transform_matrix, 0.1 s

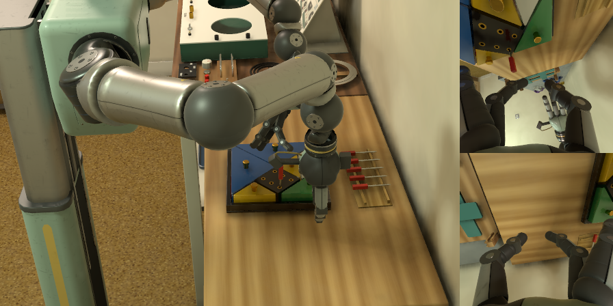R 472 -254 154, 1 9 -100, 3 100 9, 30, tips 0 -25 145, 23 102 130, 0 23 146, -23 103 129. L 458 -21 155, 2 -70 -71, 92 -27 29, 28, tips 0 23 145, 23 -102 130, 0 -22 147, -23 -100 132. Camera 306 -1386 1036, 0 84 -55, 100 -3 -4
right matrix: -1.000 0.027 0.006 0.472 0.027 0.995 0.093 -0.254 -0.004 0.094 -0.996 0.154; gripper: 0.030; thumb: 0.000 -0.025 0.145; index: 0.023 0.102 0.130; middle: 0.000 0.023 0.146; ring: -0.023 0.103 0.129
left matrix: 0.399 0.917 0.015 0.458 0.655 -0.274 -0.704 -0.021 -0.641 0.291 -0.710 0.155; gripper: 0.028; thumb: 0.000 0.023 0.145; index: 0.023 -0.102 0.130; middle: 0.000 -0.022 0.147; ring: -0.023 -0.100 0.132

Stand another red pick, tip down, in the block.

right matrix: -1.000 0.027 0.006 0.472 0.027 0.995 0.094 -0.254 -0.003 0.094 -0.996 0.154; index: 0.023 0.102 0.129; middle: 0.000 0.024 0.146
left matrix: 0.615 0.780 0.113 0.485 0.687 -0.461 -0.561 -0.020 -0.386 0.423 -0.820 0.154; ring: -0.023 -0.102 0.129
